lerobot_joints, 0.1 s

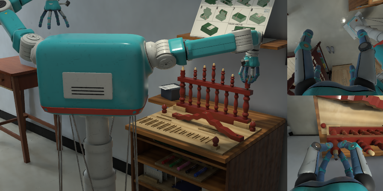R joints 36 99 -45 72 107 -84 -26, 363 -672 251, 1 7 -100, 98 18 2, 21, tips 0 -17 122, 17 0 123, 0 18 122, -17 0 122. L joints 104 70 -65 87 -67 115 -44, 439 312 505, 0 0 -100, 0 -100 0, 126, tips 0 73 123, 73 0 123, 0 -73 123, -73 0 123. Torso joints 499. Base. Camera -1501 -368 746, 95 11 -30, 11 -99 -1
{"right_j1.pos": 35.9, "right_j2.pos": 98.8, "right_j3.pos": -44.6, "right_j4.pos": 71.7, "right_j5.pos": 107.3, "right_j6.pos": -83.9, "right_j7.pos": -25.9, "right_grip.pos": 17, "right_thumb_x.pos": 0.0, "right_thumb_y.pos": -16.6, "right_thumb_z.pos": 122.5, "right_index_x.pos": 17.4, "right_index_y.pos": 0.0, "right_index_z.pos": 122.6, "right_middle_x.pos": 0.0, "right_middle_y.pos": 18.1, "right_middle_z.pos": 122.4, "right_ring_x.pos": -17.4, "right_ring_y.pos": 0.0, "right_ring_z.pos": 122.5, "left_j1.pos": 104.5, "left_j2.pos": 70.4, "left_j3.pos": -64.8, "left_j4.pos": 87.3, "left_j5.pos": -67.0, "left_j6.pos": 114.6, "left_j7.pos": -43.6, "left_grip.pos": 100, "left_thumb_x.pos": 0.0, "left_thumb_y.pos": 72.7, "left_thumb_z.pos": 123.1, "left_index_x.pos": 72.8, "left_index_y.pos": 0.0, "left_index_z.pos": 123.1, "left_middle_x.pos": 0.0, "left_middle_y.pos": -72.8, "left_middle_z.pos": 123.1, "left_ring_x.pos": -72.8, "left_ring_y.pos": 0.0, "left_ring_z.pos": 123.1, "t1.pos": 498.7, "forward.pos": 0.0, "left.pos": 0.0, "turn_left.pos": 0.0}

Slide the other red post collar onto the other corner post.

{"right_j1.pos": 35.1, "right_j2.pos": 98.4, "right_j3.pos": -44.8, "right_j4.pos": 71.8, "right_j5.pos": 107.1, "right_j6.pos": -82.7, "right_j7.pos": -25.8, "right_grip.pos": 5, "right_thumb_x.pos": 0.0, "right_thumb_y.pos": -4.2, "right_thumb_z.pos": 116.2, "right_index_x.pos": -0.6, "right_index_y.pos": 0.0, "right_index_z.pos": 113.6, "right_middle_x.pos": 0.0, "right_middle_y.pos": -0.5, "right_middle_z.pos": 112.9, "right_ring_x.pos": 1.4, "right_ring_y.pos": 0.0, "right_ring_z.pos": 112.4, "left_j1.pos": 104.4, "left_j2.pos": 70.4, "left_j3.pos": -64.8, "left_j4.pos": 87.3, "left_j5.pos": -67.0, "left_j6.pos": 114.6, "left_j7.pos": -43.6, "left_grip.pos": 100, "left_thumb_x.pos": 0.0, "left_thumb_y.pos": 72.7, "left_thumb_z.pos": 123.1, "left_index_x.pos": 72.8, "left_index_y.pos": 0.0, "left_index_z.pos": 123.1, "left_middle_x.pos": 0.0, "left_middle_y.pos": -72.8, "left_middle_z.pos": 123.1, "left_ring_x.pos": -72.8, "left_ring_y.pos": 0.0, "left_ring_z.pos": 123.1, "t1.pos": 498.8, "forward.pos": 0.0, "left.pos": -0.1, "turn_left.pos": 0.0}
